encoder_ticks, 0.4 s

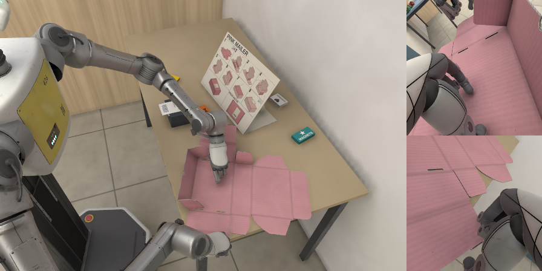R joints 25 48 -55 104 30 -53 38, 572 -232 817, -10 -2 -99, 92 39 -10, 10, tips 15 19 123, 22 45 69, 7 47 80, -11 43 71. L joints 42 36 -61 87 77 -49 -38, 602 88 809, 0 -1 -100, -14 99 -1, 34, tips 14 -16 124, 16 -85 126, 7 -47 80, -11 -43 72. Torso joints 840. Base. Camera 519 -635 1884, 3 66 -75, 100 -4 0
2327,2592,1427,3237,2384,1444,2481,10,15,19,123,22,45,69,7,47,80,-11,43,71,2528,2453,1355,3035,2926,1495,1617,34,14,-16,124,16,-85,126,7,-47,80,-11,-43,72,840,0,0,2048

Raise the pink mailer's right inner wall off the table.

2329,2647,1379,3179,2558,1729,2273,10,15,19,123,22,44,69,7,47,80,-11,43,71,2524,2439,1346,3006,2923,1501,1606,43,14,-16,126,13,-101,129,7,-47,80,-11,-43,72,838,0,0,2048
